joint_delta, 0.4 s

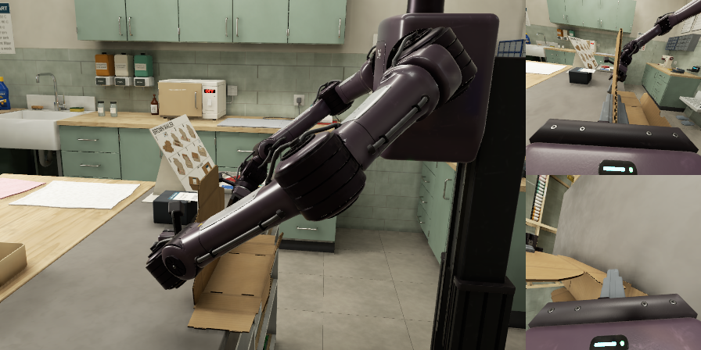R joints 50 58 -88 89 -20 17 103, 505 -154 44, 29 71 -64, 31 -70 -64, 0. L joints 52 48 -91 75 -4 61 49, 498 84 142, 0 -100 -7, -100 -1 3, 2. Torso joints 862. Base. Camera 241 996 517, 13 -96 -26, -99 -14 2

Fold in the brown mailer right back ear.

R456527499581535442492500 L496497499492498504502498 B500500500
